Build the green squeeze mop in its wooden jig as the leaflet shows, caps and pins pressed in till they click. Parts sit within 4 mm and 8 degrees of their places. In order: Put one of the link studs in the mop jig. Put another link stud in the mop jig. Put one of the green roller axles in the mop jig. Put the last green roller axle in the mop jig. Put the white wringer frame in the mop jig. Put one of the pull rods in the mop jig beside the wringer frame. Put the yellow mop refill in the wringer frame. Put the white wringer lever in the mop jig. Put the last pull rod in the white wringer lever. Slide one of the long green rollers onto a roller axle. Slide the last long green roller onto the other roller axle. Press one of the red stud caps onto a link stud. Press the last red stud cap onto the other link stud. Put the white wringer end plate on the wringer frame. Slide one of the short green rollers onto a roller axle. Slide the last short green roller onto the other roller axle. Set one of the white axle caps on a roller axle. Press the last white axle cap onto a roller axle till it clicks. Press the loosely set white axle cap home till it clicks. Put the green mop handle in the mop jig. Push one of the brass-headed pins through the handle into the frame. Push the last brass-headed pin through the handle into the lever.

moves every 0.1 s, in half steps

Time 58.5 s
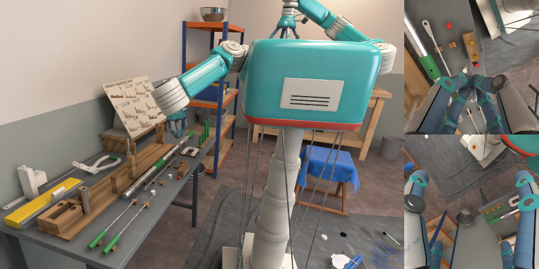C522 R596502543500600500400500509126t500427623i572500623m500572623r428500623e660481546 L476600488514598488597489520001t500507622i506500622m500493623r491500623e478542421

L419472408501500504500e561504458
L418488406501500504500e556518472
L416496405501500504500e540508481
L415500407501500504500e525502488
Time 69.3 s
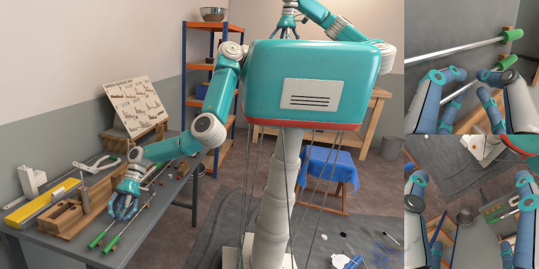C522 R596502543500600500400500509126t500427623i572500623m500572623r428500623e660481546 L437642403480569431551447432021t500517623i517500623m500483623r482500623e508570425

Lt500496500i495500500m500505500r504500500
Lt500496500i495500500m500505500r504500500
Lt500496500i495500500m500505500r505500500
Lt500496500i495500500m500505500r505500500
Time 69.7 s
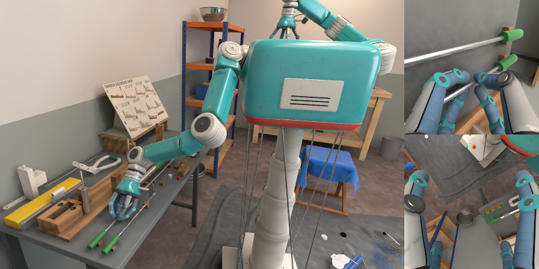C522 R596502543500600500400500509126t500427623i572500623m500572623r428500623e660481546 L437642403480569431551447432012t500512623i512500623m500487623r486500623e508570425

Lt500496500i495500500m500505500r505500500
Lt500496501i494500500m500500499r505500500
Lt500496500i499500499r505500500
Lt500495500r501500500
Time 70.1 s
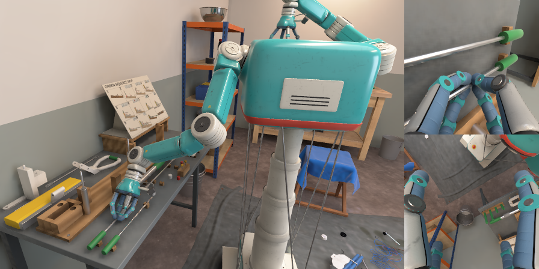C522 R596502543500600500400500509126t500427623i572500623m500572623r428500623e660481546 L437642403480569431551447432007t500508624i509500624m500488624r490500624e508570425

Lt500498499i494500497m500505498r504500498
Lt500495497i488500495m500511496r509500495
Lt500495496i487500494m500512495r510500494
hold
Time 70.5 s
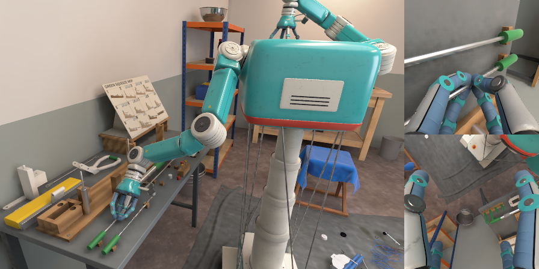C522 R596502543500600500400500509126t500427623i572500623m500572623r428500623e660481546 L437642403480569431551447432004t500507623i508500624m500489623r491500623e508570425

Li489500494m500509495
hold
hold
L500476498
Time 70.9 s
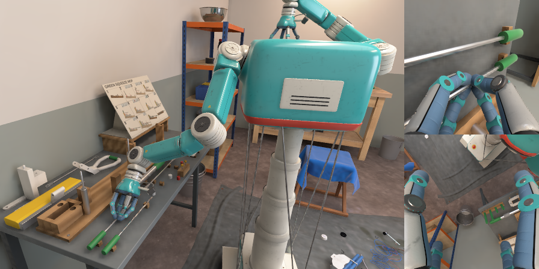C522 R596502543500600500400500509126t500427623i572500623m500572623r428500623e660481546 L436642403480569431551447432004t500507623i508500624m500489623r491500623e508570425

L498450498502500500500
L498426498503496505500
L496416497506492509500r507499496
L494424497512486514500i489499494m500509496
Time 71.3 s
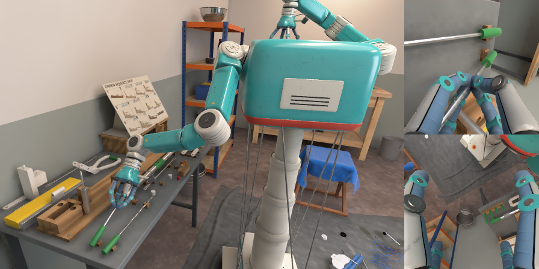C522 R596502543500600500400500509126t500427623i572500623m500572623r428500623e660481546 L436628403479570432555451433003t500506622i508500624m500490623r493500622e511564419

L492440497514480521500i489499494
L492450497516478523500i489499495m501509496r506499498e518508503
L492452497516476523500i489499494m501510495r506499497e520522514
L492454499516476521500t500496498i488499493m501511494r508499496e514520515
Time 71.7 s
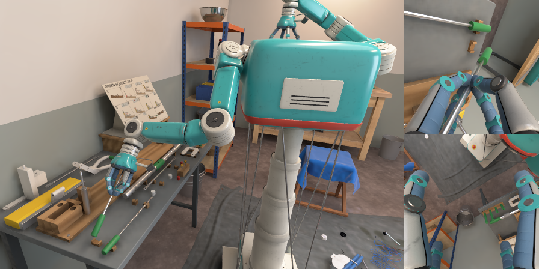C522 R596502543500600500400500509126t500427623i572500623m500572623r428500623e660481546 L435616404478574437572469438002t500506622i507500624m500490623r493500623e515565418

L492454497516476521500t500495497i487499492m501512493r509499494
L492454497516476521500i486499492m501513493r510499494
L491454496519476520500i487499492m501513493r510499494
L490456498519474520500i487499492m501512493r509499495
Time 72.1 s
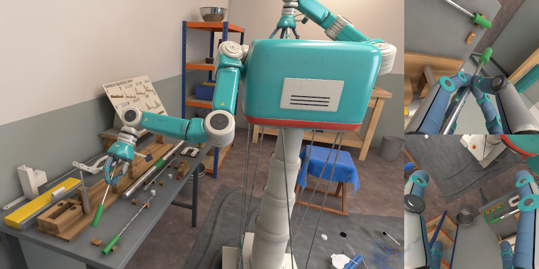C522 R596502543500600500400500509126t500427623i572500623m500572623r428500623e660481546 L433606404476579443586490450002t500505622i507500623m500490623r493500622e516566419

L488458498517474519500i487499492m501512493r509499495
L486462497517474517500i487499493m501513493r510499495
L482464499517474517500i487499493m501512494r510499495
L480468498517474517500i487499493m501512494r510499495
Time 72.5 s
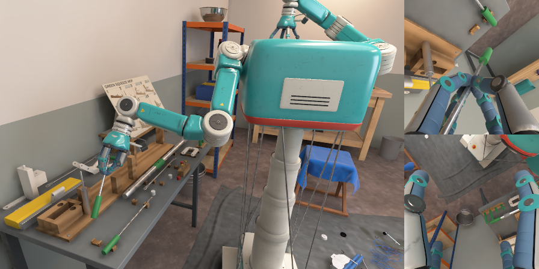C522 R596502543500600500400500509126t500427623i572500623m500572623r428500623e660481546 L430598404476582448595508469002t500505622i507500624m500490623r493500622e513566420

L478470498517474517500t500496498i487498492m501513493r509498495
L476472500517474517500i487498493m501513493r510498495
L474476499517474515500i487498492m501513493r510498495
L470480499519472516500i487498493m501513493r510498495
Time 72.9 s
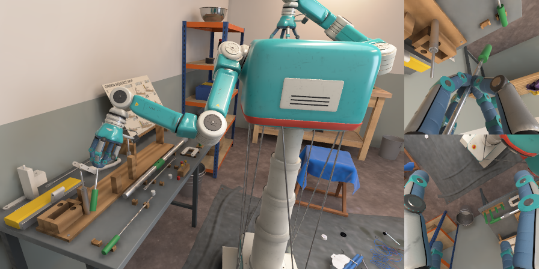C522 R596502543500600500400500509126t500427623i572500623m500572623r428500623e660481546 L425592404474585454597524490002t500505622i507500623m500490623r493500623e508567422

L468482498519472516500i487498492m501513492r510498494
L465484500517474515500i487498492m501513492r510498494
L465486500517474515500i487498492m501513493r509498494e465498512
L461490501520472514500i487498492m501513493r509498494
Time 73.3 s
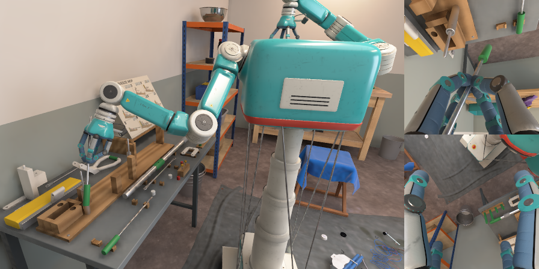C522 R596502543500600500400500509126t500427623i572500623m500572623r428500623e660481546 L418589405473588461593535514002t500505622i507500623m500490623r493500623e500567425

L457492500520472514500i487498493m501513493r509498495
L455496502518472513500i487498493m501513493r509498495
L455498500518472511500i487498493m501513493r509498495
L455500500519470510500i487498492m501513492r509498495
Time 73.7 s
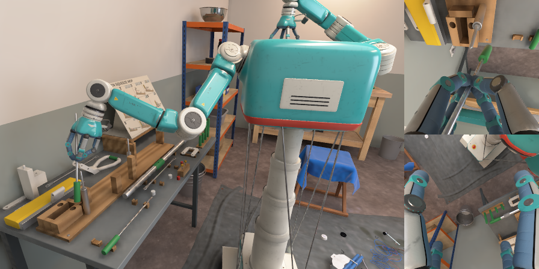C522 R596502543500600500400500509126t500427623i572500623m500572623r428500623e660481546 L408588406472590468583540539002t500505622i507500623m500490623r493500622e490566429

L455502500521470510500i487498492m501513492r509498495
L457502500520472512500i487498492m501514492r509498495
L457504500519472510500i487498492m501513493r509498495
L457506500519470510500i487498492m501513493r509498495
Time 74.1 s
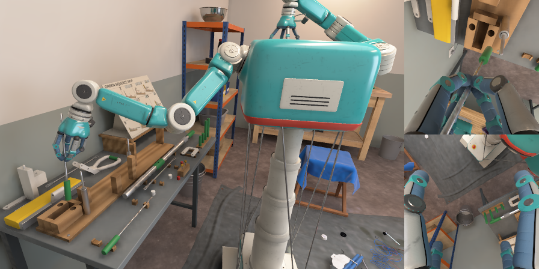C522 R596502543500600500400500509126t500427623i572500623m500572623r428500623e660481546 L399589407471592475568539562002t500505622i507500623m500490623r493500622e481563434

L459508501519470508500i487498492m501513493r509498495
L461510501519472508500i487498492m501513492r509498495
L464512499519472508500t500498499i488498493m501512494r507498496
L470516499517476507500t500499500i490498495m501510495r505498498
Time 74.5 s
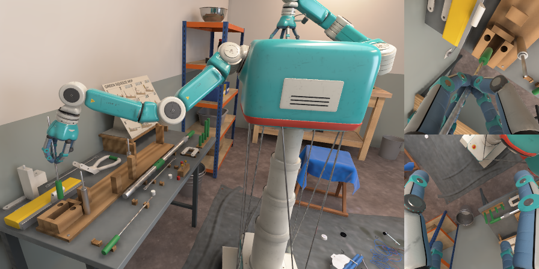C522 R596502543500600500400500509126t500427623i572500623m500572623r428500623e660481546 L391592407470594481550532581002t500505622i507500623m500490623r493500622e473558438

L476516500513480505500i490498495m501510495r505498498
L482516499509484504500i490498494m501512493r505498497
L486512499508488503500i488498493m501512494r506498497
L492506499506492501500t500496497i489498494m502512494r506498497
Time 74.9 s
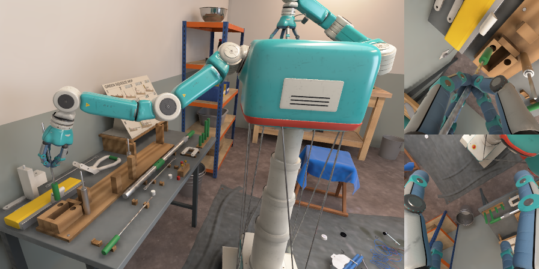C522 R596502543500600500400500509126t500427623i572500623m500572623r428500623e660481546 L387596408469594485538527589003t500507623i508500624m500490623r493500623e470556440

Li489498494m502511494r505498497
Li489498494m502511493r505498497
L499500496t500498499i489498494m502510494r506497497
Li489497494m502510494r506497497
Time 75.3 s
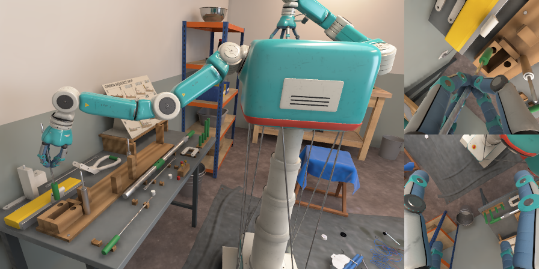C522 R596502543500600500400500509126t500427623i572500623m500572623r428500623e660481546 L387596408469594485537526589002t500506622i507500624m500490623r493500622e469555441

L499504496i489497494m502511494r506497497
L501508496498500498500i489497494m502511494r505497498
L501512496i489497494m502511494r505497498
L498510498498500498500i490497494m502511494r505497497
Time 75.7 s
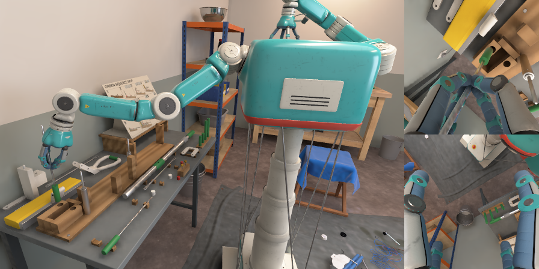C522 R596502543500600500400500509126t500427623i572500623m500572623r428500623e660481546 L387597408470594485537526589003t500506622i507500624m500490623r492500623e469555441

L500510498t500496498i490498494m502512494r505498497
L500510498500500498500i489498494m502512494r505498497
L501510496501500496500t500497499i489497494m502511494r505497498
L497510495i489497494m502511494r505497498
